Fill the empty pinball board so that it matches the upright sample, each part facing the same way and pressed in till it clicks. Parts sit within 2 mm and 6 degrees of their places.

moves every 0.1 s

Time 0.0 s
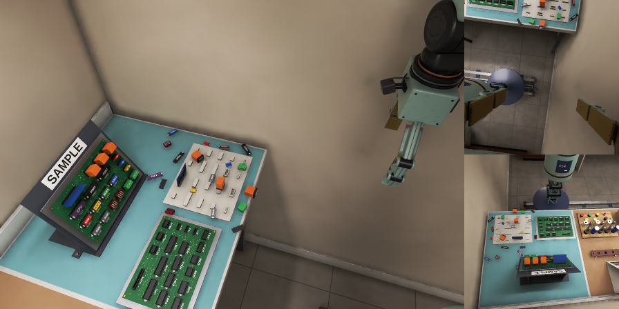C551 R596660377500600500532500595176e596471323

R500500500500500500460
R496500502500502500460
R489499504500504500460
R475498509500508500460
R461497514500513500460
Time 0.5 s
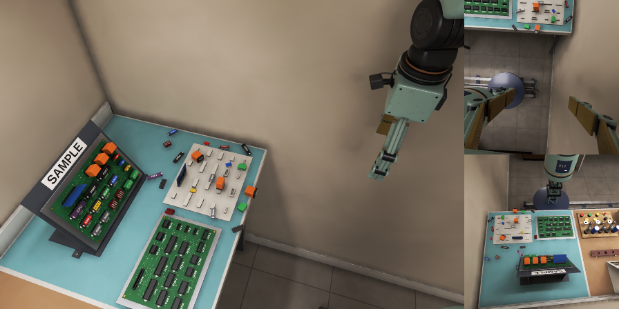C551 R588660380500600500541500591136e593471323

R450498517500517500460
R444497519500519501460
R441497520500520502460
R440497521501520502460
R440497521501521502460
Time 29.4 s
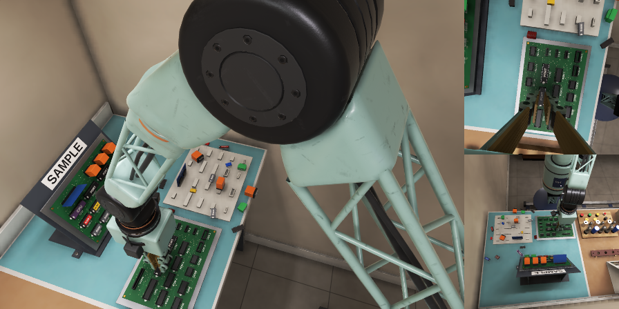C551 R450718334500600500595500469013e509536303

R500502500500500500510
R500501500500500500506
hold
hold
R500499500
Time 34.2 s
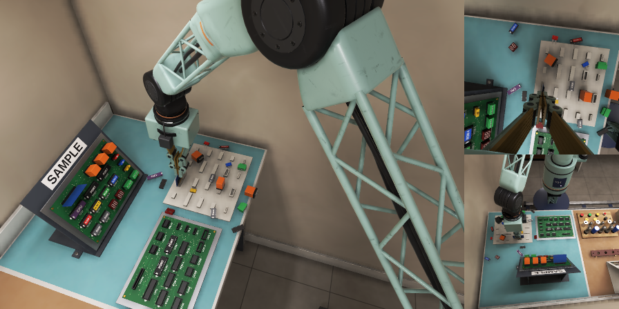C551 R458709403496600501595505469000e521546339

R490493462500500499500
R487497449499500498500
R484499441
R484498439
R484498437498500499500
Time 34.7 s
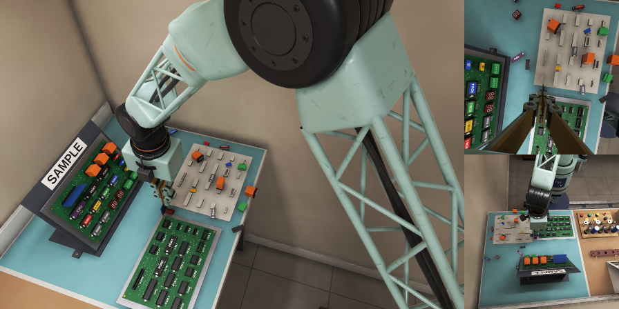C551 R450707374498600503595503469000e517539323

R484498437
R484499437497500499500
R484498438497500499500
R484498437
R484499439497500499500
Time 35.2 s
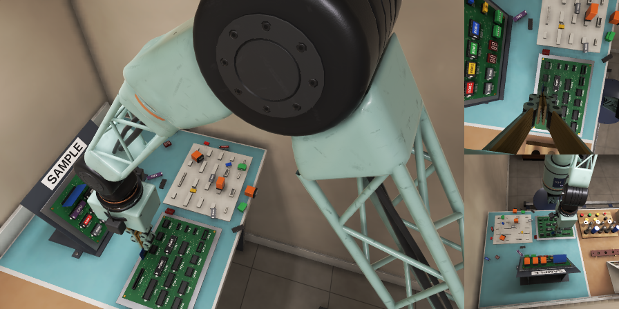C551 R441706340499600502595501469000e511534304

R487501448
R490503461
R494504477
R497505490497500500500
R499503498
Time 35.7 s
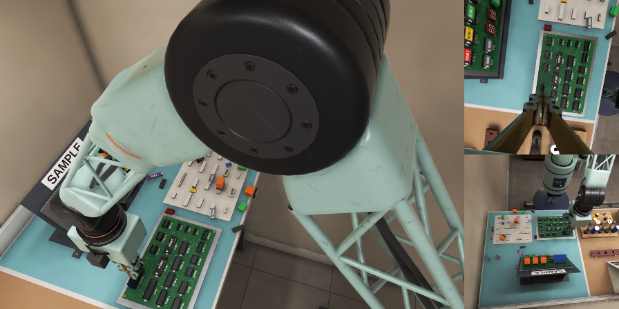C551 R436708325500600500595500469000e507534295

hold
hold
hold
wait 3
R499502500501500500500
R499503500
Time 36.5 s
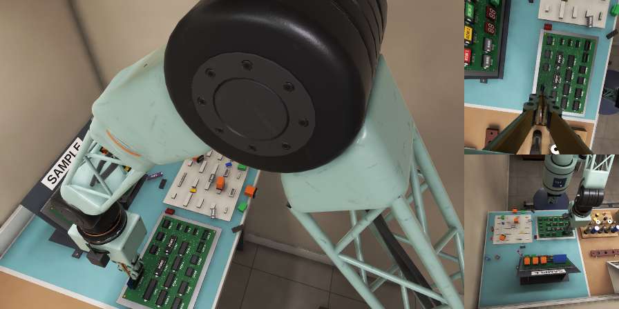C551 R436708325500600499595500469000e507534295

R500503500
R500502500
R500503500
R500503500
R500504500
hold
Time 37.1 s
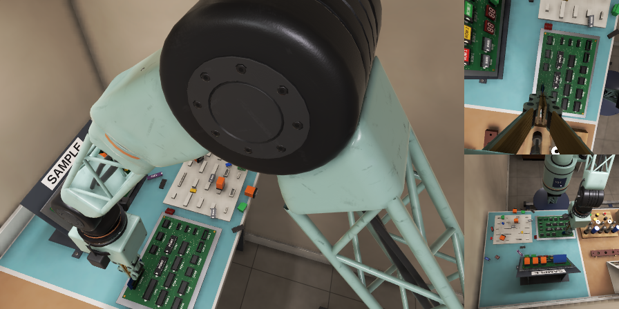C551 R436709325500600500595500469000e506535296

R500505499
R500506499
R500507500
R500509500
R500510500500500500500
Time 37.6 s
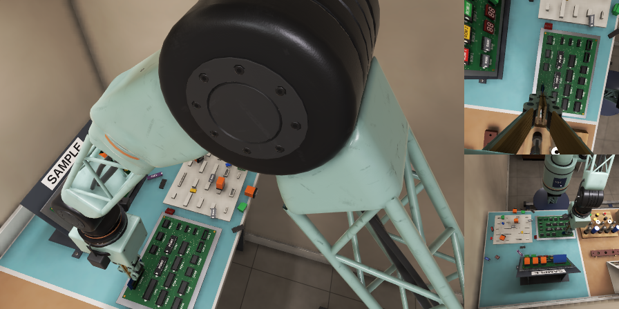C551 R436710325500600500595500469000e506535296

R500511500
R500512500
R500514500
R500514500
R500514500
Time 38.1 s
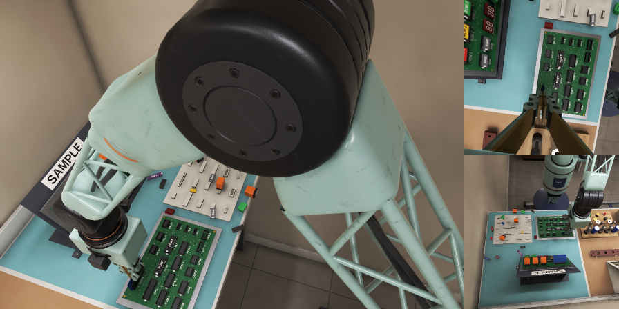C551 R436711325500600500595500469000e505535296

hold
hold
R500508500
R500502500500500500510
R500501500
R500500500
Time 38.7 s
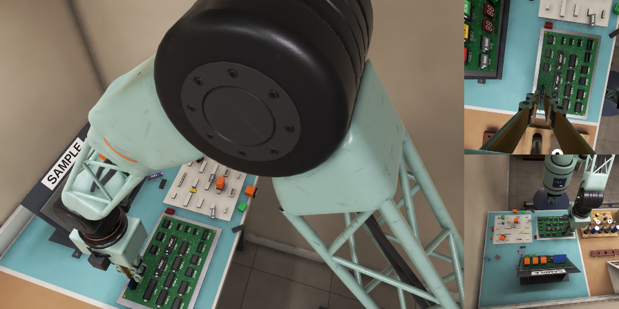C551 R436711325500600500595500469016e506536296

R500494500
R501487500
R502482505500500500492
R505481512501499500527
R511487525501498499500
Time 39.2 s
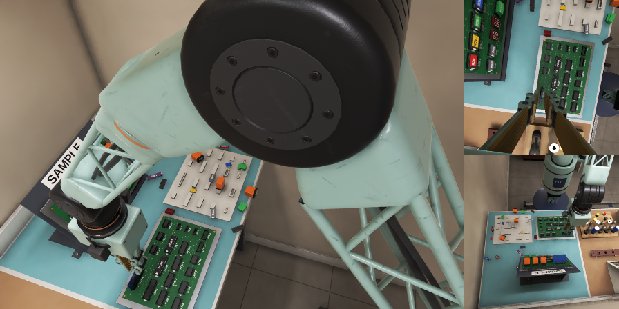C551 R438703329500600501595501470021e510532295

R516496537502497499500
R520503548503496500500
R524502552504496500500
R525502555504496500500
R525503555505496499500
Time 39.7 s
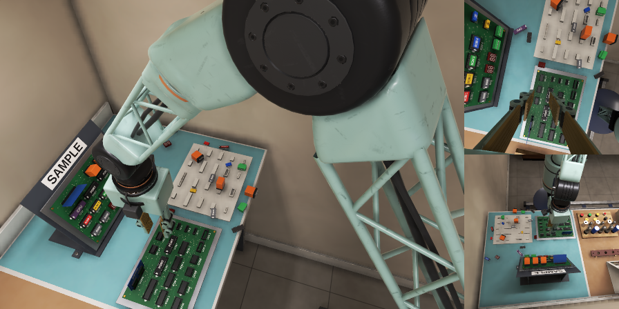C551 R450704355499600505597502477043e517532307

R525503556505496499500
R524503555505496499500
R525503556506496499500
R525502555506496499500
R524503555506496498500
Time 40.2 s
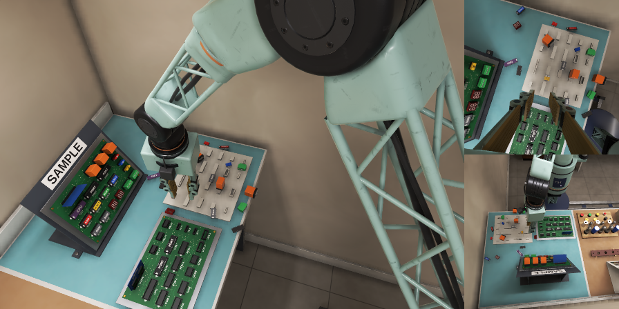C551 R464705385500599511599502485043e524534321

R524503556506496498500
R524503556506496499500
R525502556506496499500
R525503555506496499500
R524503556506496499500
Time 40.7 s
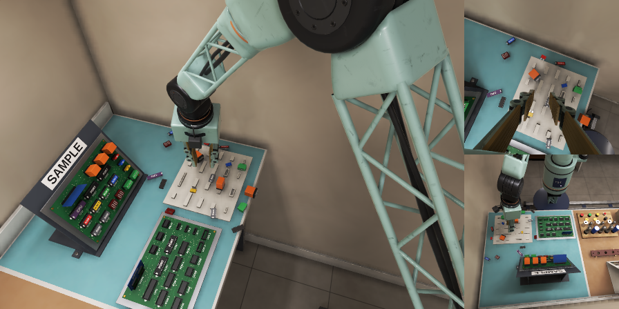C551 R476706412500598517600502492043e530538335

R525504556506496498500
R524507555506496498500
R523512552505496499500
R520517546505497499500
R514516533505498499500
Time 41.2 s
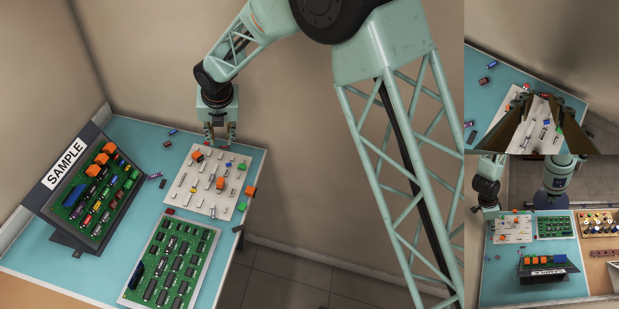C551 R489712440500597523600500500043e536546350

R508512520504499499500
R504505509
R501502503
hold
hold
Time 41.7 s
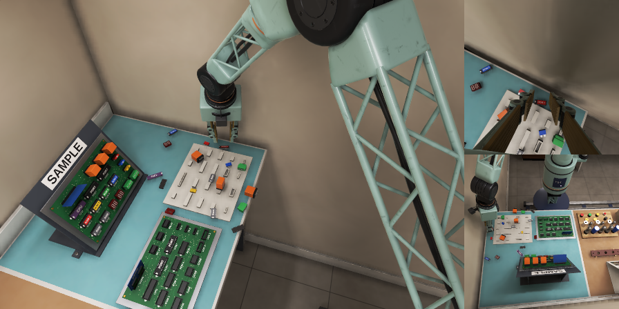C551 R492715445501597526600499501043e536548353

hold
hold
hold
R500506500501499500500
R500512499
R500515499
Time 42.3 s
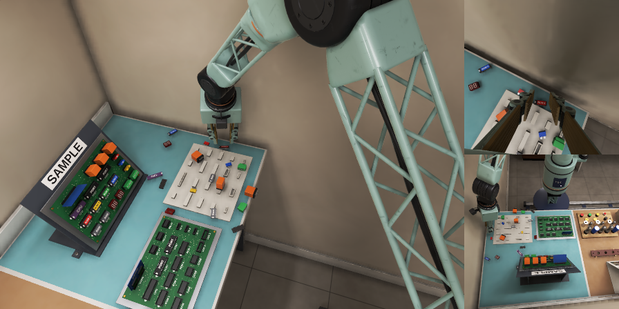C551 R492717445500596527600499502043e535549354

R500513500
R500508500
R501504500
hold
hold
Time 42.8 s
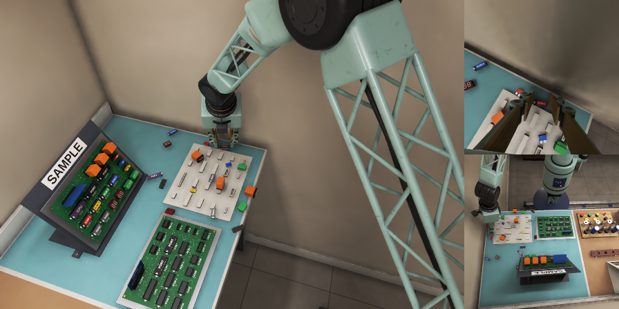C551 R492721445500596527600499502043e534551356

R500500500500500500490
hold
hold
hold
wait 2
R499494500
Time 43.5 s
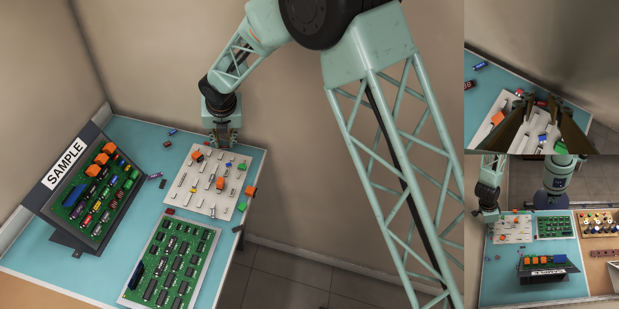C551 R492721445500596527600499502035e534551356

R497486499501500500500
R490475495503500500500
R480471491505501500500
R466476485508502499500
R457487482510502499500
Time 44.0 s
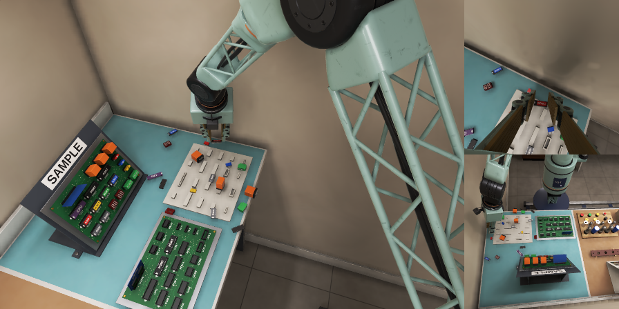C551 R483710441501594534600499500035e531545346

R453495480511502499500
R454499481511502500500
R453504481511502500500
R453509480512502501500
R453513480512502501500
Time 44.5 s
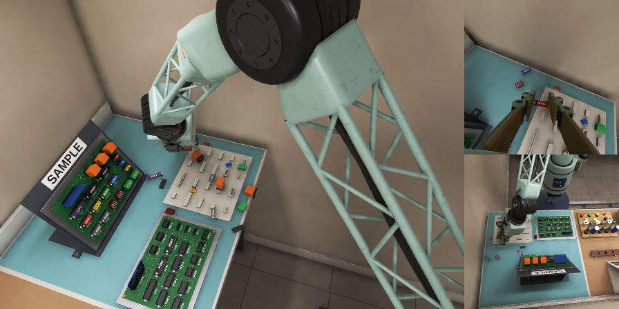C551 R458710431504585552600498496035e512549334

R458520482511502501500
R463525486509501501500
R475522490506500501500
R488515495503500501500
R497507499501500501500
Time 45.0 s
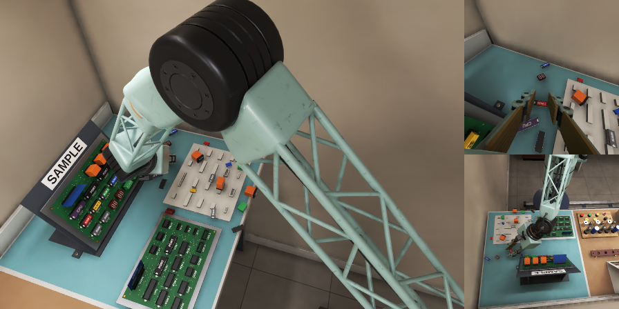C551 R441720424505577563600499493035e495561330

R500504500
R501501499
hold
hold
R500501500500500500505
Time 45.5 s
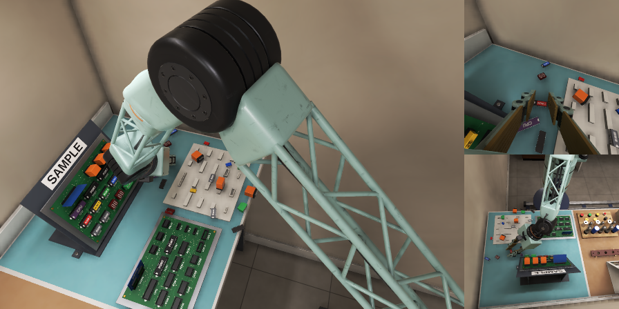C551 R441721424504577564600500493035e495561330

hold
hold
hold
R500499501
R500495501
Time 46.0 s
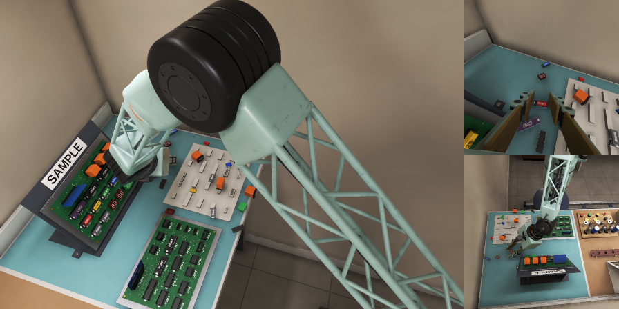C551 R441721424504577564600500493041e494561330

R501490500499502502500
R501486499497506505500
R500488500494511508482
R499494500491517513500
R500498500488523516500
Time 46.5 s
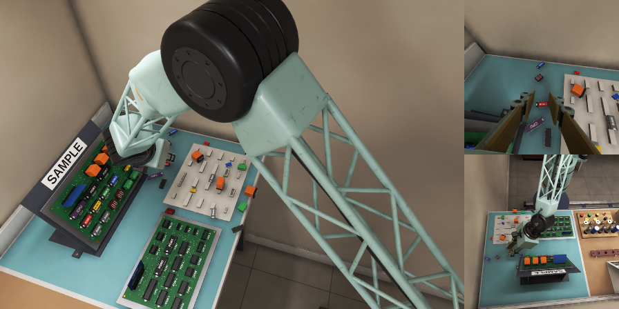C551 R441716424504583555595514472034e499557330

R501498500487526516500
R500499500486527516500
R500499500486529515500
R500499500485530514500
R500500499485530512500
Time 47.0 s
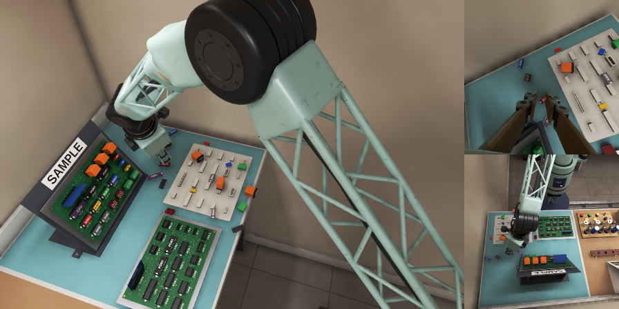C551 R441715424503595531560523424023e505557337

R500500500485531510500
R500500500485532509500
R500501500486531507500
R500501500487529505500
R499502500488524503500
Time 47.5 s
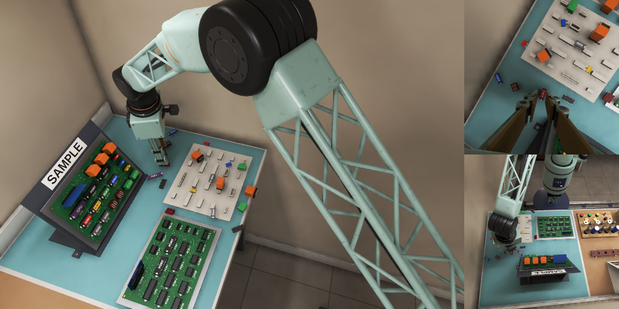C551 R441715424501600506506506400023e508562348

R501501500492516502500
R501502500495509501500
hold
hold
R500500500500500500500
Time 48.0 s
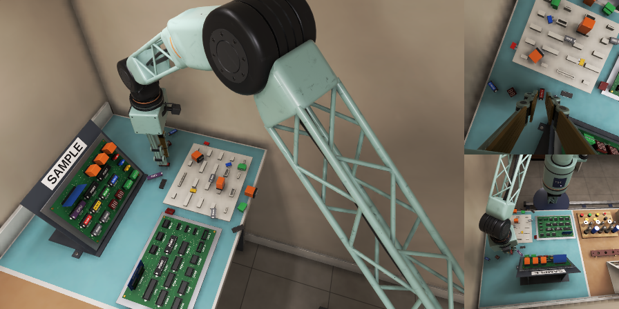C551 R441715424500600500494500400023e509566352

hold
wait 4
R500506500
R500511500
R500515500
R500513499
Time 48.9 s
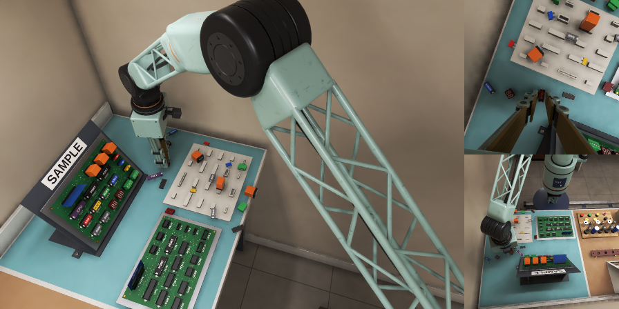C551 R441720423500600500494500400023e508568353

R500509500
R500504500
hold
R500500500500500500488
hold
hold
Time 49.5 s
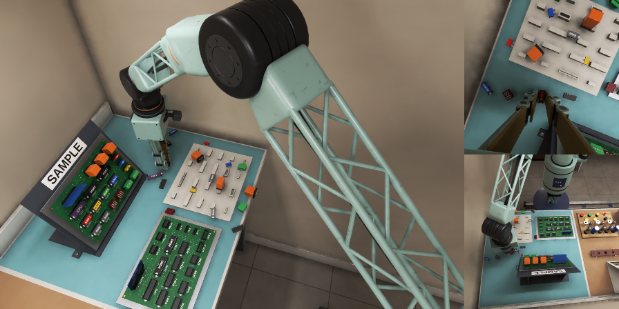C551 R441722423500600500494500400019e507569353

hold
R500501500
hold
hold
R500495499
R501487496500499500495
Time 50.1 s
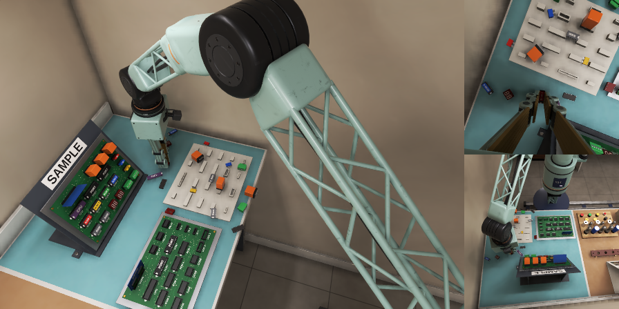C551 R441720423500600500494500400013e507568353

R502478485500495500500
R504476473500491500500
R505482458500486500500
R506491447499482499500
R507497441499480499500
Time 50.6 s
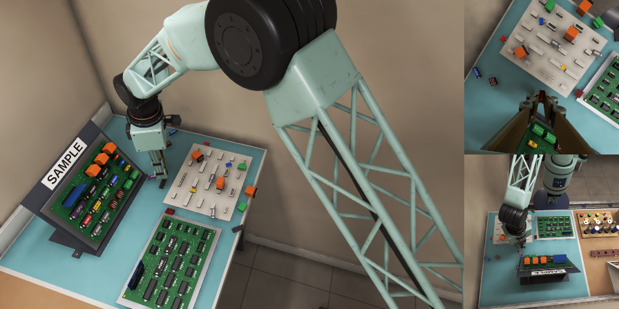C551 R443712403499600501518501402013e511554340

R508499440499479499500
R508500439498479499500
R507500439498479498500
R507500439498479498500
R508500440498480499500
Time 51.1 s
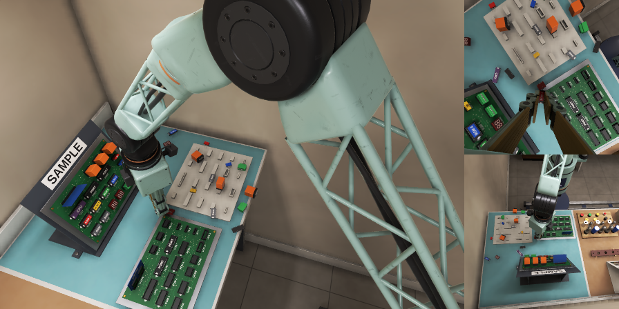C551 R447712370499600502555502416013e512541322

R508500440497480499500
R508500439497479499500
R507501439498479499500
R507500439498479499500
R508500439498479499500
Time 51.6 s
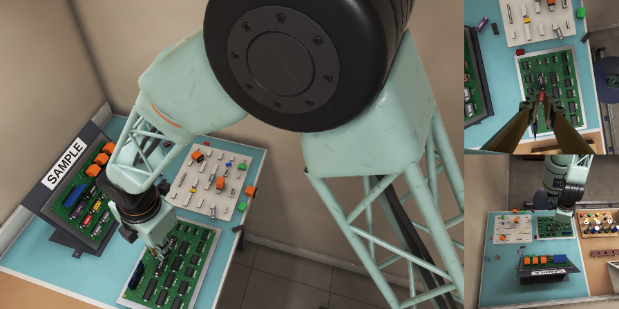C551 R451712336499600502583502444013e513533303

R507502441497480499500
R506506448497482499500
R505511457498485499500
R503511472498490499500
R502508485498495499500
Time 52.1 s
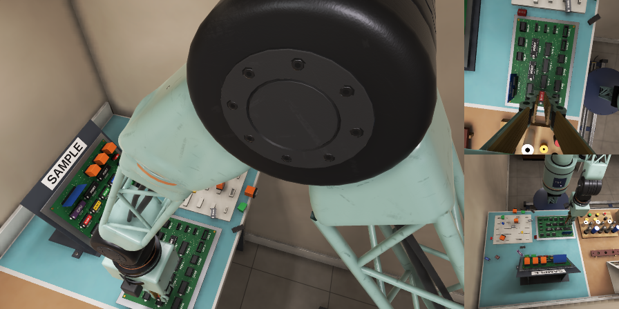C551 R453715314500600502595501469013e511530290

R500504495
hold
hold
hold
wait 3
R499501500
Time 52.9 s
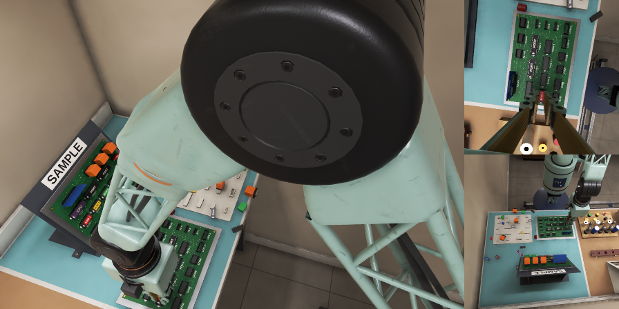C551 R453716313500600500595500469013e511531291

R499503500
R499503500
R500503500
R500502500
R500503500
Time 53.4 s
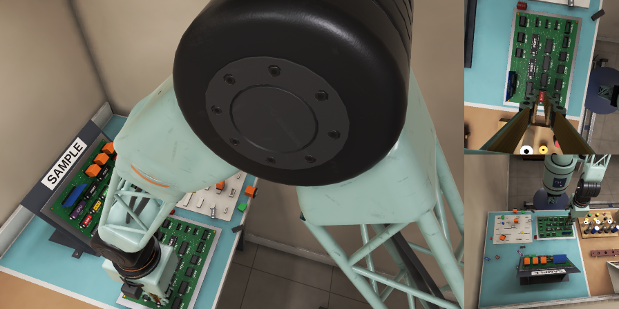C551 R453717313500600500595500469013e509531291

R500503500
R500504500
R500505500
R500507500
R500509500
R500510500
hold
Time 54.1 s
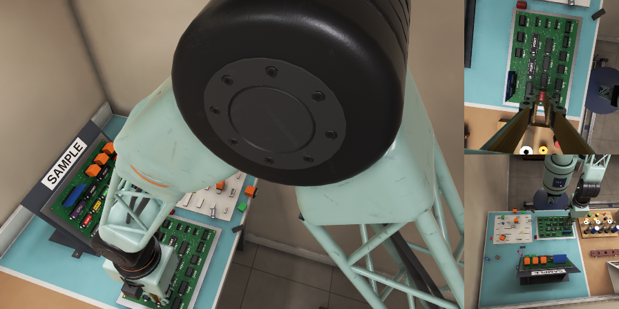C551 R453718313500600500595500469013e509532291

hold
R500505500
R500501500500500500510
R500501500500500500506
hold
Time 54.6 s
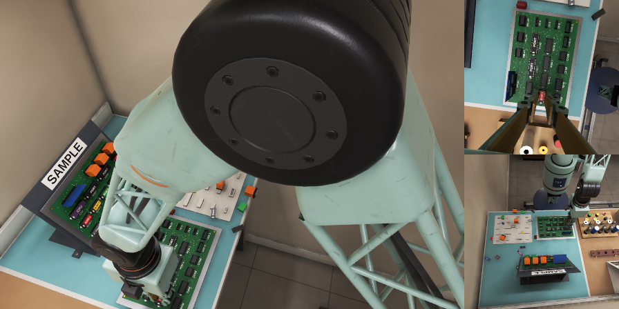C551 R453718313500600500595500469019e509532291

R500501500
R500499500
R501494501500500501500
R503490503
R509485510497502501500
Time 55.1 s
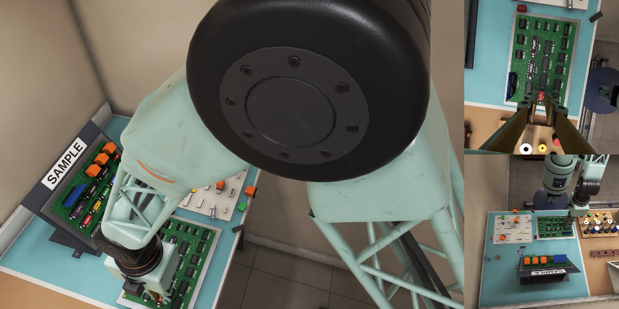C551 R454715314499600500595501469019e511530291

R515485518493505500504
R522490525489507500500
R525497528487508500500
R526500530485509501500
R525501528485509502500
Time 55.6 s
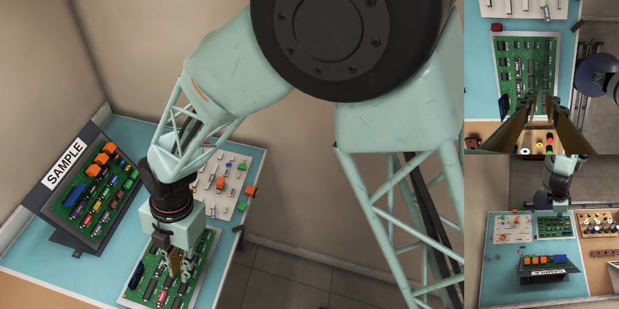C551 R467711328495597478590494456023e522529307

R525502527486509503500
R525501526487509504500
R524501525487510506500
R524502524488511508500
R524503523488511508500
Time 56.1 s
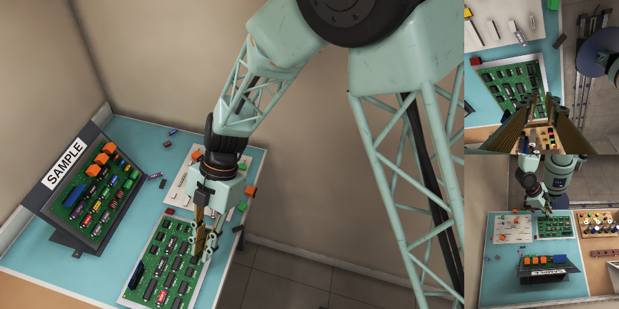C551 R480712341478588457581492441023e534534331

R524501523489511509500
R523503523489512510500
R524502522490513511500
R524503522491514512500
R524502521492514512500
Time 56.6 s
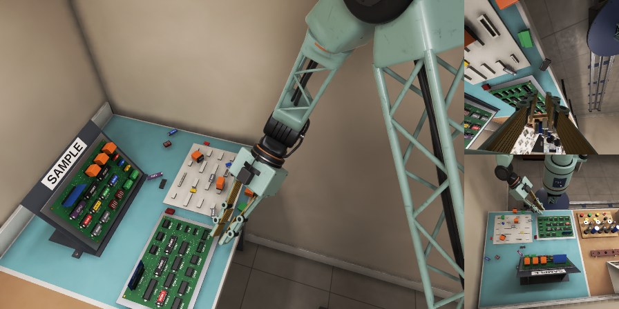C551 R493713353449571451566495425023e551542354

R525503521493515512500
R525504522494517513500
R526504521494518514500
R520505517496515511500
R514504512498510507500
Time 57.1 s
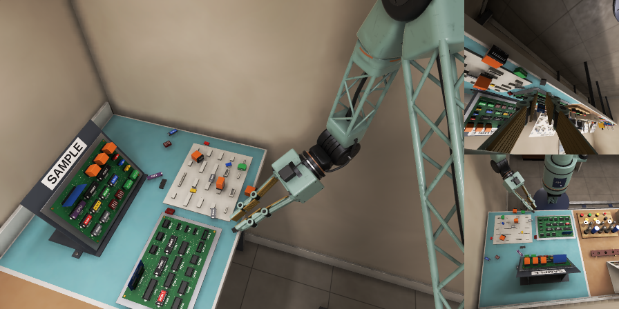C551 R506715364422551465541500409023e574554374

R507502505499505503500
hold
hold
hold
R500500500500500500500
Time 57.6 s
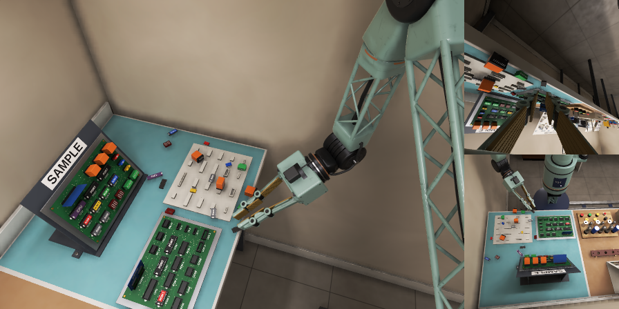C551 R507715364420550467539500408023e577556377

hold
hold
R500506499
R500512499500499500500
R500515499
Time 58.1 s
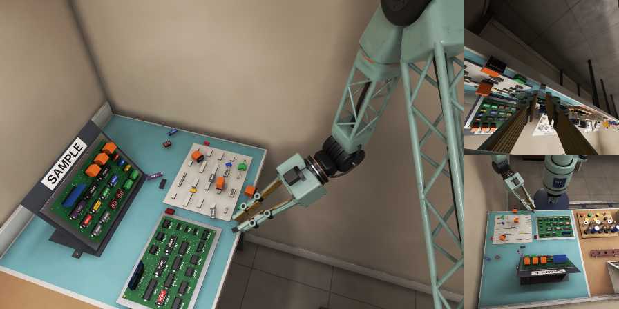C551 R507719364420550466539500408023e577558379

R501513500
R501509500
R500505500
hold
hold
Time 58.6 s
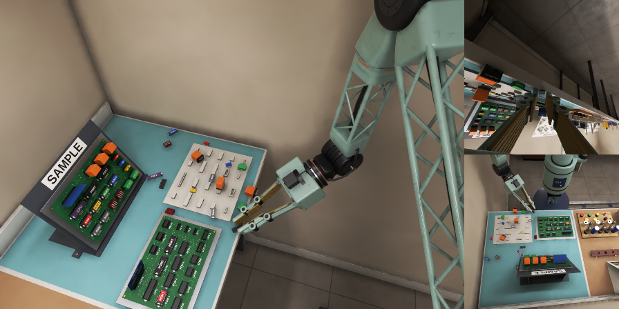C551 R507722364420550466539500408023e576562382

R500500500500500499490
hold
hold
hold
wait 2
R500494500
